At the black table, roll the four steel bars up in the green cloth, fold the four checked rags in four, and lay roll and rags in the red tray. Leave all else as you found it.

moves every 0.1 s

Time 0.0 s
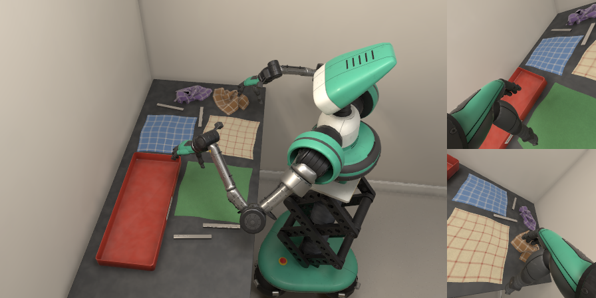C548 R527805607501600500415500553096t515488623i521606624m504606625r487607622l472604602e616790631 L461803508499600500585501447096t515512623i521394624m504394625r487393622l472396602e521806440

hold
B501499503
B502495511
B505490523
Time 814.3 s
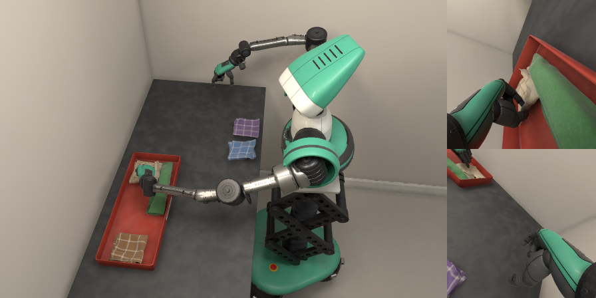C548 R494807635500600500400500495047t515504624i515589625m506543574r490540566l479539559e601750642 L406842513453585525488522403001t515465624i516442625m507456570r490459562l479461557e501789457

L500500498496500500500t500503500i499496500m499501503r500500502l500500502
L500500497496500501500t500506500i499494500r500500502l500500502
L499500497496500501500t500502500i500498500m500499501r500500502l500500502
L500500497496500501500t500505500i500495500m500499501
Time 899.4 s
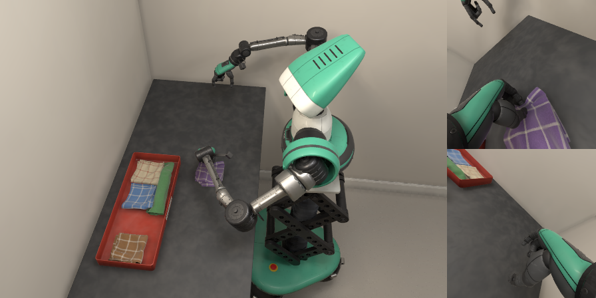C548 R494807635500600500400500495047t515504624i515589625m506543574r490540566l479539559e601750642 L480845537500600500497500400000t515460622i517444623m507456566r490460559l479461554e510796436

Lt501496499i500506499m500500497l500499498
L500502498t501498500i500503500m500499498r500499498
Lt501500500i500501500r499499499l500499499
Lt501500500i500499500m500499501r499499500l500499500
Lt501501501i500499501m500500502r500499502l500500501
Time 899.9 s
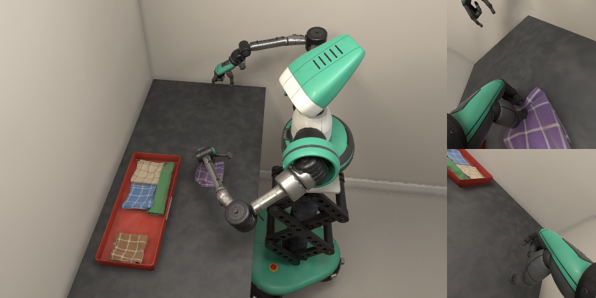C548 R494807635500600500400500495047t515504624i515589625m506543574r490540566l479539559e601750642 L480845536500600501497501400000t514461622i516444624m507455564r490458557l478459552e510796436

Lt501497500i500502500m500501503r500500503l501501502
Lt502493498i501507497r500500501l501500501
Lt502490497i502510496m500500499r500500499l500499499
Lr500499498
Lm500499498r500499498l500499498
Li501511496m500499498
hold
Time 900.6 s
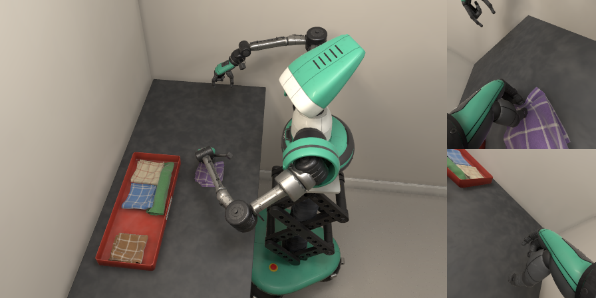C548 R494807635500600500400500495047t515504624i515589625m506543574r490540566l479539559e601750642 L480845536500600501497501400000t514460623i516444624m507455564r490457557l478458551e510796435

L500501499r500500499
L500500499
L500498499
L500493498
L499488498
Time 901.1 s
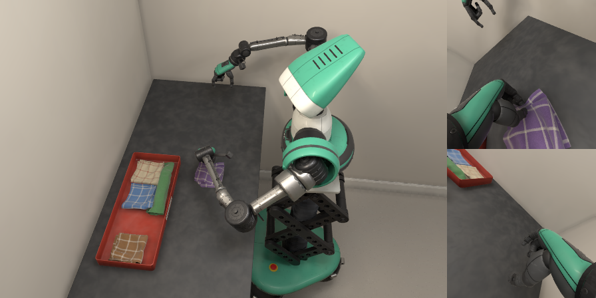C548 R494807635500600500400500495047t515504624i515589625m506543574r490540566l479539559e601750642 L480844536500600500497500400000t514460623i516444624m507455563r490457556l478458551e510795435

L499483498
L500481497
L500478494
L500476492
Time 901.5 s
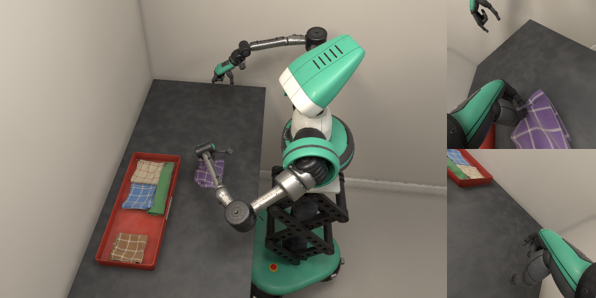C548 R494807635500600500400500495047t515504624i515589625m506543574r490540566l479539559e601750642 L480836534500600500497500400000t514460623i516444624m507455563r490457556l478458551e509793434

L500475491500499500500
L500475491
L499474491499499499500
L498474491499498499500e497485493
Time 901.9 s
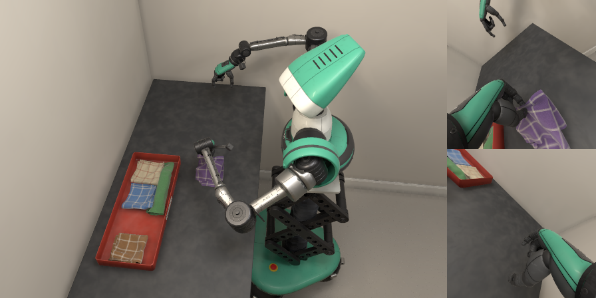C548 R494807635500600500400500495047t515504624i515589625m506543574r490540566l479539559e601750642 L480826530500600500498500400000t514460623i516444624m507455563r490457556l478458551e509789430

L498473492500498500500
L498472492500498500500
L497471492500497500500
L498472493500497499500
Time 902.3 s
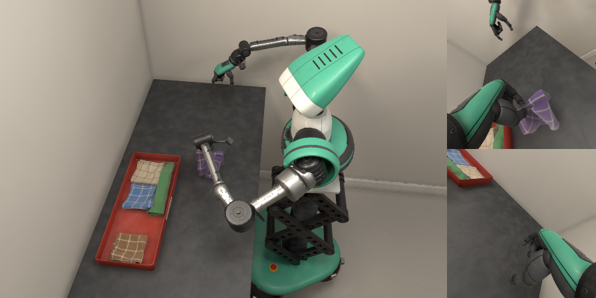C548 R494807635500600500400500495047t515504624i515589625m506543574r490540566l479539559e601750642 L479815527500600500502500400000t514460623i516444624m507455563r490457556l478458551e509784428

L497474494500497500500
L498477494
L498482496500498500500
L499489497
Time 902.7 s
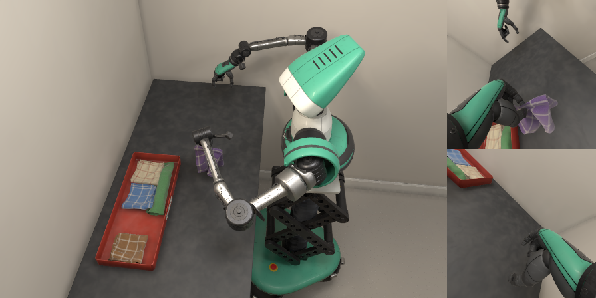C548 R494807635500600500400500495047t515504624i515589625m506543574r490540566l479539559e601750642 L478807525500600500505500400000t514460623i516444624m507455563r490457556l478458551e508780427

hold
L500498499
hold
hold
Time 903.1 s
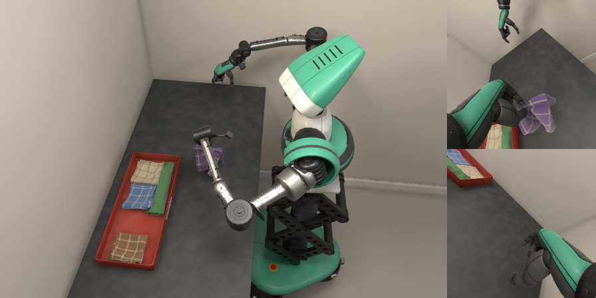C548 R494807635500600500400500495047t515504624i515589625m506543574r490540566l479539559e601750642 L478806525500600500505500400000t514460623i516444624m507455563r490457556l478458551e508780426

hold
hold
hold
hold
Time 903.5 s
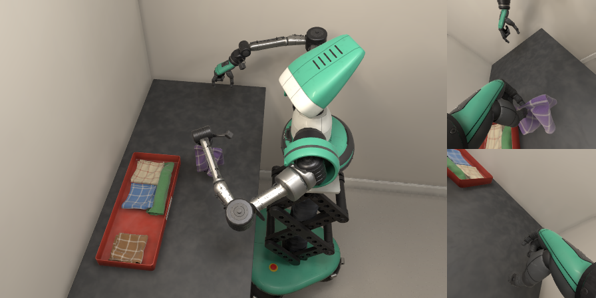C548 R494807635500600500400500495047t515504624i515589625m506543574r490540566l479539559e601750642 L478806525500600500505500400000t514460623i516444624m507455563r490457556l478458551e508780426

hold
hold
hold
hold
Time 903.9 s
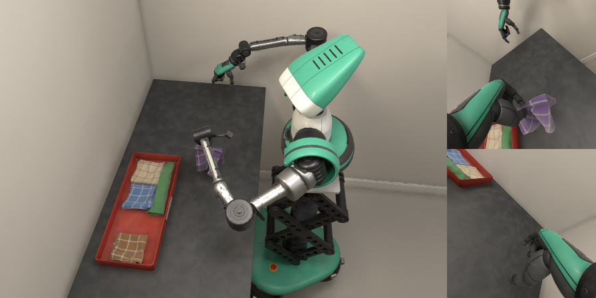C548 R494807635500600500400500495047t515504624i515589625m506543574r490540566l479539559e601750642 L478806525500600500505500400000t514460623i516444624m507455563r490457556l478458551e508780426

hold
hold
hold
hold
hold
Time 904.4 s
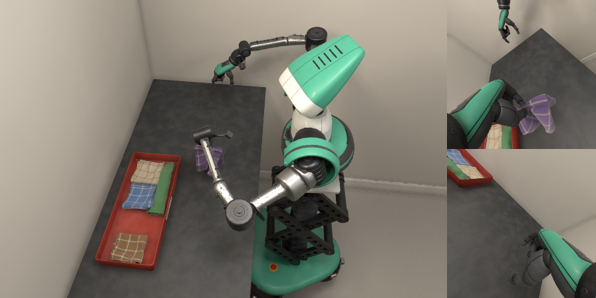C548 R494807635500600500400500495047t515504624i515589625m506543574r490540566l479539559e601750642 L478806525500600500505500400000t514460623i516444624m507455563r490457556l478458551e508780426

hold
L499499497500498500500
L498499493500496500500
L496498486500493500500
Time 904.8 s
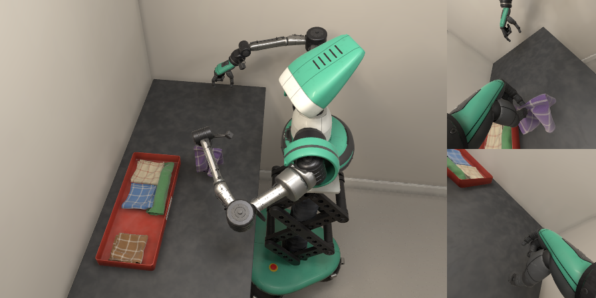C548 R494807635500600500400500495047t515504624i515589625m506543574r490540566l479539559e601750642 L478806523500600500508500400000t514460623i516444624m507455563r490457556l478458551e509779425

L495497480500490500500
L493495474500487500500
L492495470500485500500
L491495468500484500500
